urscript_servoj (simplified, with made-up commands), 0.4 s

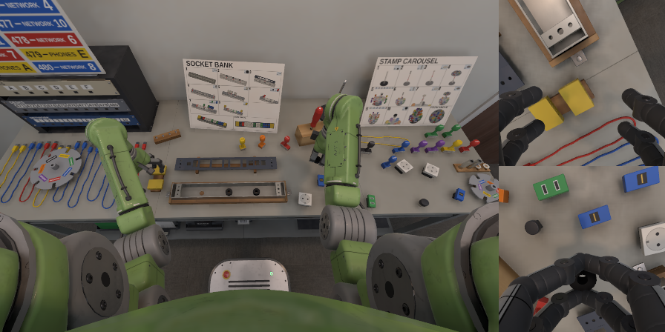R joints 9 -14 71 51 129 136 -35, 501 -263 133, 1 -1 -100, -91 41 -1, 0, tips 19 -1 145, 18 5 145, -18 3 145, -18 -3 146. L joints 24 -17 61 68 59 -146 3, 436 355 125, 0 0 -100, -85 53 0, 75, tips 18 46 147, 18 -46 147, -18 -46 146, -18 46 147. Torso joints 749. Base. Camera 99 -1 798, 49 -1 -87, -2 -100 0
right: servoj([0.1501, -0.2455, 1.2323, 0.8855, 2.2455, 2.3679, -0.6151])
right: rq_move(255)
right: set_thumb([0.019, -0.001, 0.145])
right: set_index([0.018, 0.005, 0.145])
right: set_middle([-0.018, 0.003, 0.145])
right: set_ring([-0.018, -0.003, 0.146])
left: servoj([0.4172, -0.3047, 1.0624, 1.1950, 1.0266, -2.5528, 0.0463])
left: rq_move(103)
left: set_thumb([0.018, 0.046, 0.147])
left: set_index([0.018, -0.046, 0.147])
left: set_middle([-0.018, -0.046, 0.146])
left: set_ring([-0.018, 0.046, 0.147])
set_torso([0.749])
set_base([0.000, 0.000, 0.0000])

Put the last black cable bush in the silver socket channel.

right: servoj([-0.1380, -0.3706, 1.3280, 0.9118, 2.2429, 2.3820, -0.8803])
right: set_thumb([0.018, 0.005, 0.142])
right: set_index([0.018, -0.004, 0.141])
right: set_middle([-0.018, -0.009, 0.140])
right: set_ring([-0.018, 0.008, 0.140])
left: servoj([0.4177, -0.3040, 1.0616, 1.1949, 1.0270, -2.5519, 0.0453])
left: rq_move(102)
set_base([0.000, 0.000, 0.0002])
